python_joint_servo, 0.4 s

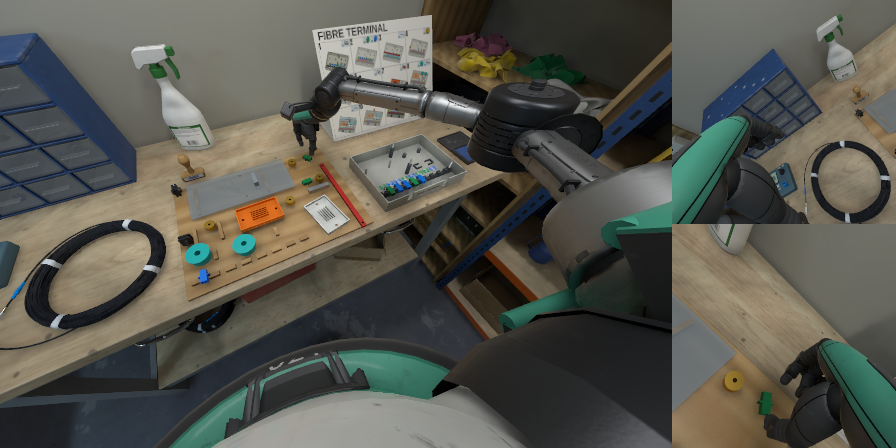R joints 83 30 -90 67 70 -47 23, 658 -116 956, 0 1 -100, 94 34 1, 24, tips 15 20 124, 15 74 126, 6 43 74, -10 40 66, -22 39 59. L joints 94 86 -42 117 89 -105 37, 361 378 1301, 0 -1 -100, -99 -16 0, 96, tips 15 12 123, 21 -106 124, 4 -106 125, -13 -107 122, -28 -104 102. Torso joints 320. Base. Head -18 52. Camera 94 -23 1366, 54 -19 -82, -30 -95 2
right.servo_j([1.451, 0.528, -1.563, 1.173, 1.230, -0.819, 0.408])
right.gripper.move(0.024)
right.move_thumb(0.015, 0.020, 0.124)
right.move_index(0.015, 0.074, 0.126)
right.move_middle(0.006, 0.043, 0.074)
right.move_ring(-0.010, 0.040, 0.066)
right.move_little(-0.022, 0.039, 0.059)
left.servo_j([1.647, 1.509, -0.735, 2.040, 1.554, -1.828, 0.640])
left.gripper.move(0.096)
left.move_thumb(0.015, 0.012, 0.123)
left.move_index(0.021, -0.106, 0.124)
left.move_middle(0.004, -0.106, 0.125)
left.move_ring(-0.013, -0.107, 0.122)
left.move_little(-0.028, -0.104, 0.102)
torso.move(0.320)
base.move(0.000, 0.000, 0.000)
head.move(-0.307, 0.906)

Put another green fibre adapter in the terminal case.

right.servo_j([1.402, 0.500, -1.473, 1.047, 1.480, -0.814, -0.107])
right.move_thumb(0.015, 0.020, 0.125)
right.move_index(0.015, 0.073, 0.126)
